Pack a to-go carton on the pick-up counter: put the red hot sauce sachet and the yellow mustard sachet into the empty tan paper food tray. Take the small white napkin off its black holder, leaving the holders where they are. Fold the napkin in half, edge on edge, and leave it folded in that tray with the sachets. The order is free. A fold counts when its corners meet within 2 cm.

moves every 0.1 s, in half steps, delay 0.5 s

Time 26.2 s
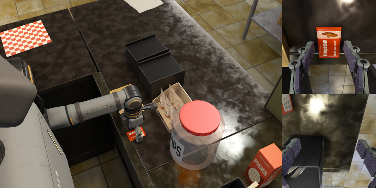C550 R597686295500600500540500408106e523634262 L483725389500600500541500409060e407660359

hold
hold
L499490498
L499476498
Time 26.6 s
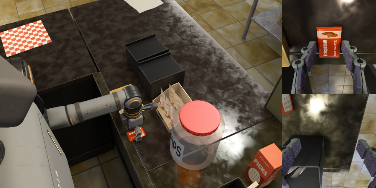C550 R597686295500600500540500408106e523634262 L483725389500600500541500409046e407660359

L499456498
L497442499
L497444499
L497456499
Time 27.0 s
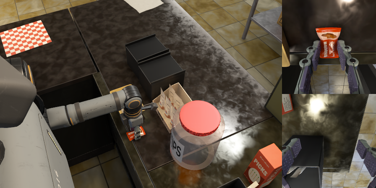C550 R597686295500600500540500408106e523634262 L483724389500600500541500409034e407660360

L499474498
hold
hold
hold
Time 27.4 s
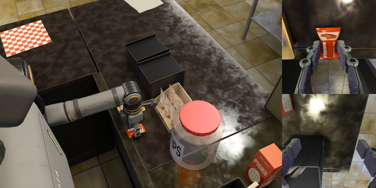C550 R597686295500600500540500408106e523634262 L483716389500600500541500409034e405659363

hold
hold
hold
L498500501
